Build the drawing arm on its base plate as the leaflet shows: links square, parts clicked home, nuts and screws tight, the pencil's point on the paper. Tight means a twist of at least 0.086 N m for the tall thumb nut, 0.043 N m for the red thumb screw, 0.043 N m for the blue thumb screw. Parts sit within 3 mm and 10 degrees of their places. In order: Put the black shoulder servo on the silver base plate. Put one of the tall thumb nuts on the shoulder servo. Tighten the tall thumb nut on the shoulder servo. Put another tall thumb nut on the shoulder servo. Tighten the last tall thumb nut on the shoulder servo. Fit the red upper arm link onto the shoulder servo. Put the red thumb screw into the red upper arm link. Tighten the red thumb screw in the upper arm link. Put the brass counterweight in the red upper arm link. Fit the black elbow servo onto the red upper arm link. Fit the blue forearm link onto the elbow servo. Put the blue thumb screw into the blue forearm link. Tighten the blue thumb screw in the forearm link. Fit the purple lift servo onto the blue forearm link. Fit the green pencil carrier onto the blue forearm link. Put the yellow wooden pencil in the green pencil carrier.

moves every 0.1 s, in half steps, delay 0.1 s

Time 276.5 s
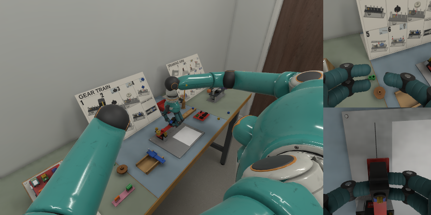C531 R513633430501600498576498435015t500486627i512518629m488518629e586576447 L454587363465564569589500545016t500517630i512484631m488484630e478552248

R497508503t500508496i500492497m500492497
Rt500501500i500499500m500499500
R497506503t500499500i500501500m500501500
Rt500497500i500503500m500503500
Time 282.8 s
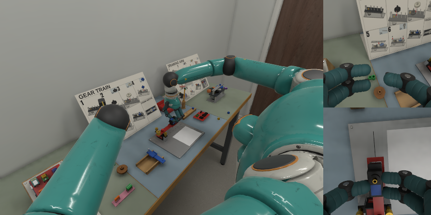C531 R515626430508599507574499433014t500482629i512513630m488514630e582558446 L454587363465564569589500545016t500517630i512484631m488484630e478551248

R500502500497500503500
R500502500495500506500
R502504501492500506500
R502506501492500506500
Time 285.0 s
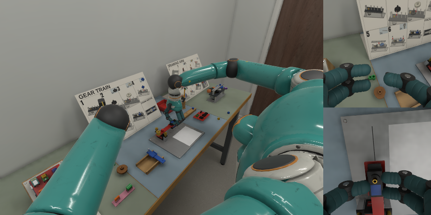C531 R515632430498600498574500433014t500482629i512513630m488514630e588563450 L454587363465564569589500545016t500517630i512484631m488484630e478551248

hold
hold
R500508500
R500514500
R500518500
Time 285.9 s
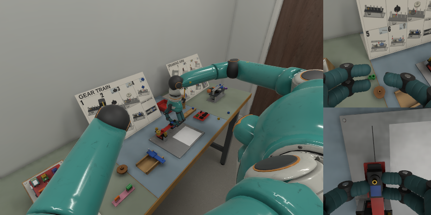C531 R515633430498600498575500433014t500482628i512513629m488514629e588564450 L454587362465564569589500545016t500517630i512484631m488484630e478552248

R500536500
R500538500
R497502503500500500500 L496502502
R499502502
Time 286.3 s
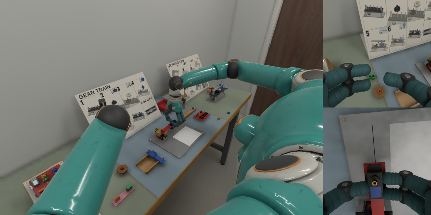C531 R515633430497600498575501433015t500482627i512514629m488514628e589564449 L454587362465564569589500545016t500517630i512484631m488484630e478552248

hold
hold
hold
L499502502
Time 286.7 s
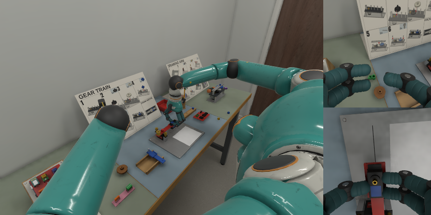C531 R515633430497600498575501433014t500482628i512514630m488514630e589564450 L454587362465564569589500545016t500517630i512484631m488484630e478551248

R499500502
hold
hold
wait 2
R500500500
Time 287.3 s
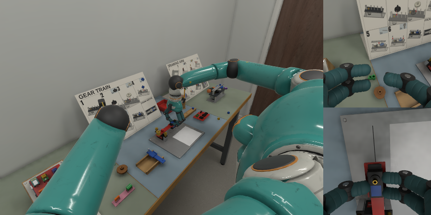C531 R515633430497600498575501433014t500482628i512514630m488514630e589564450 L454587363465564569589500545016t500517630i512484631m488484630e478552248

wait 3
Rt500511494i500490494m500490495
Rt500503499i500497499m500497499
Rt500499500i500501500m500501500
Rt500497500i500502500m500503500
Rt500497500i500503500m500504500
Rt500495500i500507500m500506500
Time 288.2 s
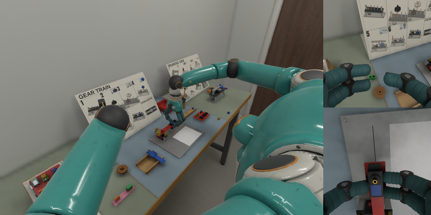C531 R515632431497600498575501433020t500479629i512516631m488517630e589563450 L454587363465564569589500545016t500517630i512484631m488484630e478552248

Rt500495500i500509500m500507500
Rt500497501i500506500m500505500
hold
hold
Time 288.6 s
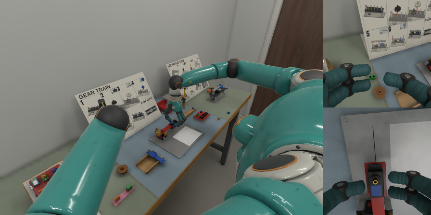C531 R515633431497600498575501433031t500475629i512523631m488523631e589563450 L454587363465564569589500545016t500517630i512484631m488484630e478552248

Rt500501500
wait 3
Lt500501501i500499501m500498502
Lt500509508i500491508m500491508
Lt500527517i500472517m500471517
Lt500546516i500456516m500456516
Lt500546508i500453507m500453508
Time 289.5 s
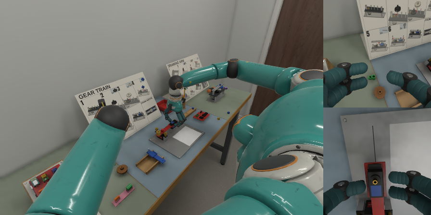C531 R515633430497600498575501433030t500476629i512523631m488523631e589563450 L454587363465564569589500545050t500534643i512467644m488467644e478552248

Lt500532500
Lt500516497i500484497m500484497
hold
hold
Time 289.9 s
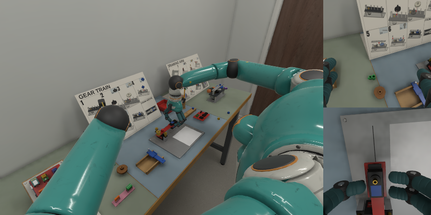C531 R515633430497600498575501433030t500476629i512523631m488523631e589564450 L454587363465564569589500545126t500574646i512428647m488428647e478552248

R500478500501494496500 L495506490491472495500t500495500i500505500m500505500
R500454497505486494500 L491512479484444488500t500488500i500512500m500512500
R498434496514468491500 L488512477482434487500i500512500m500512500
R500426497520450486500 L487512475483434486500t500491499i500511499m500510499
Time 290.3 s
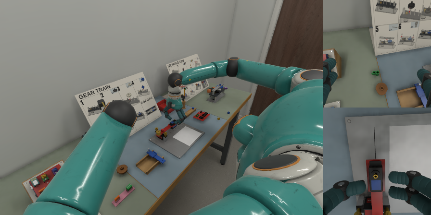C531 R515626430500600501580500440030t500476629i512523631m488523631e586558449 L452589359453571553574499567114t500566646i512435647m488435647e473555256

R500422497525444487500 L487512475486432485500t500493499i500511499m500511499
R500422497525442490500 L487514475488432484500t500494500i500511500m500511500
R501422498526442491500 L487514475490434481500t500494500i500512500m500512500
R504422501528442495500 L486512477491434479500t500493500i500513500m500513500e488494556
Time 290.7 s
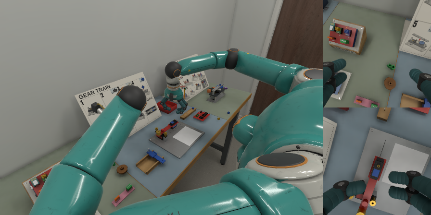C531 R515611430504598518596500473030t500476629i512523631m488523631e583549446 L449592354445580523538500592094t500558646i512447646m488447646e469559268

R509424505527442500500 L484514476494432479500t500492500i500512500m500512500e492472546
R515426513526444501500 L485512474497434479500t500492500i500512500m500512500e497460531
R525436527526444504500 L484514473501434477500t500491500i500512500m500512500e499460520
R532440539527442508500 L481512473504434480500t500491500i500510500m500510500e501470511
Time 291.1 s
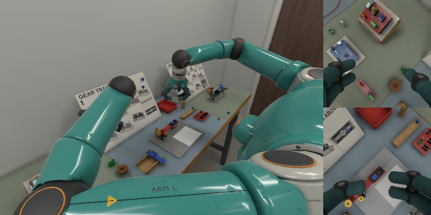C531 R518592433491591539597500523030t500476629i512523631m488523631e591536448 L446596347457590492483501598069t500549646i512463646m488462647e468552278

R542460550525442511500 L484514473506434481500t500491500i500505500m500505500e500482506
R546472556524442513500 L484512473510434482500t500490500i500503500m500504500e501486498
R551494563522444514500 L482516471512434484500t500488500m500502500e502498489
R550502565520444517500 L482512471513434485500t500496499i500505499m500505499
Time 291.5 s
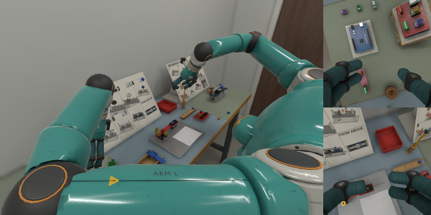C531 R525584443467583546581500558030t500476629i512523631m488523631e609534453 L443599341476595481442501581053t500539646i512470647m488469647e468549279

R550514562517442520500 L484514470516434485500t500497500i500501500m500501500
R548520560514444520500 L485516468518436489500t500495499i500503500m500503500
R542520552511452518500 L484514467519436493500t500488498i500507499m500507499
R531518540508462515500 L484514467521434494500t500498500i500501500m500501500
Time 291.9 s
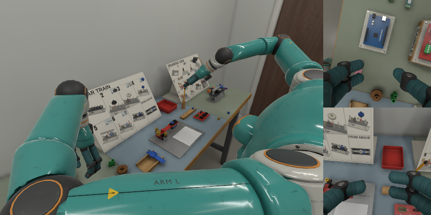C531 R536587458435569534546500589030t500476629i512523631m488523631e649538452 L439602334497599487407502538041t500531645i512473646m488473646e469551271

R517510523505478510500 L484516470521434494500i500497500m500497500
L484516470521434497500i500495501
L485516468520434501500
L486516467520434504500
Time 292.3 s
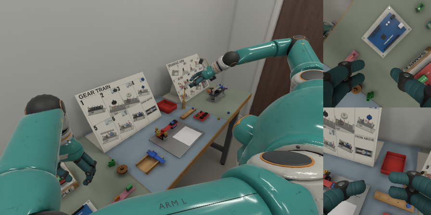C531 R539589461427564526533499594030t500476629i512523631m488523631e655539450 L436605327502600504401503488041t500530645i512472646m488472646e473551259

L488514468520434507500
L489514470521434510500
L489516470519436511500
L491514471516440512500
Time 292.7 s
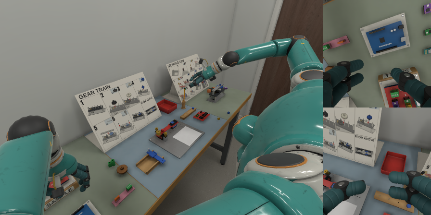C531 R539589461427564526533499594030t500476629i512523631m488523631e655539450 L433609321490598518418503442042t500530645i512471647m488471646e479546246

L494508482510462506500
hold
hold
hold
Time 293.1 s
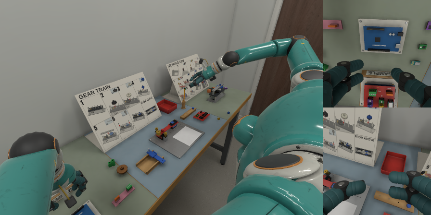C531 R539589461428564526533499594030t500476629i512523631m488523631e655539450 L432610318482596521434504425042t500530645i512471647m488471646e482545243

hold
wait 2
R500498500
hold
hold
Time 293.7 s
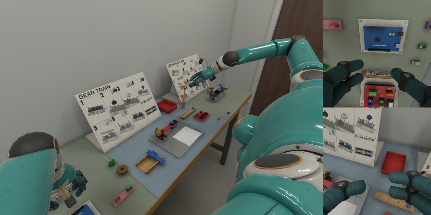C531 R539588461428564526533499594030t500476629i512523631m488523631e655539450 L432610318482596521433504426042t500530645i512471647m488471646e482545243

hold
B500499500
B501497500
B501493500
B501489500
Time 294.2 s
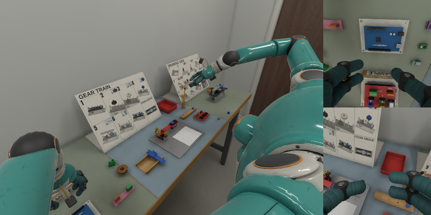C531 R539588462428564526533499594030t500476629i512523631m488523631e656538451 L432610319482596521433504426042t500530645i512471647m488471646e482545244

B502486500
B503483500
B503479500
R499502502 B503476500
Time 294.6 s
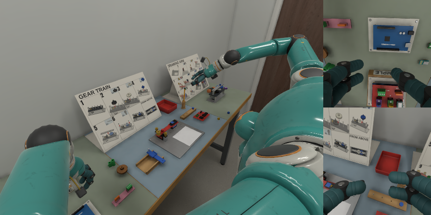C531 R543588468428564526533499594030t500476629i512523631m488523631e659538456 L436610324482596521433504426042t500530645i512471647m488471646e485545249

B504474500
B504471500
B505469501
B505467501
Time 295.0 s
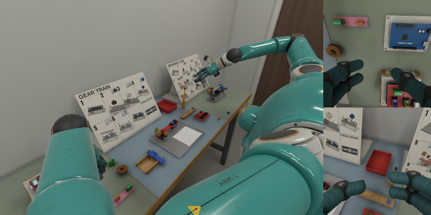C531 R551588479428564526533499594030t500476629i512523631m488523631e667539468 L443610336482596521433504426042t500530645i512471647m488471646e494545261

B505465500
B505463500
B505463500
B505462500
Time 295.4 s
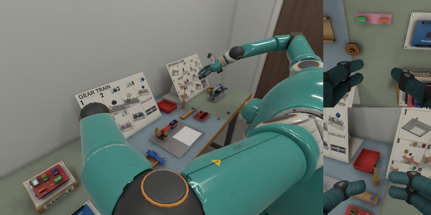C531 R559588493428564526533499594030t500476629i512523631m488523631e675539482 L452610350482596521433504426042t500530645i512471647m488471646e502545275

B506462500
B506462500
B506462500
B505463500
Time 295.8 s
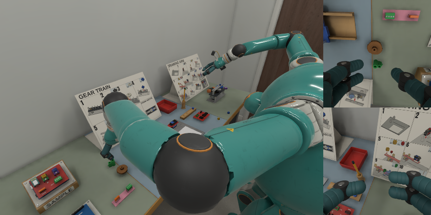C531 R567588506428564526533499594030t500476629i512523631m488523631e682539493 L460610362482596521433504426042t500530645i512471647m488471646e509545286

B505464501
B505465501
B505467500
B504470500
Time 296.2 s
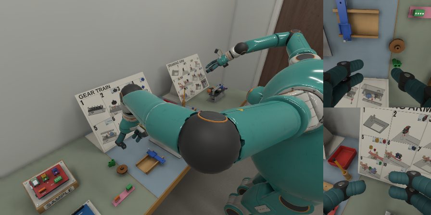C531 R577588521427564526533499594030t500476629i512523631m488523631e693539510 L470610377482596521433504425042t500530645i512471647m488471646e520545302

B504472500
B504474500
B503476500
B503480500
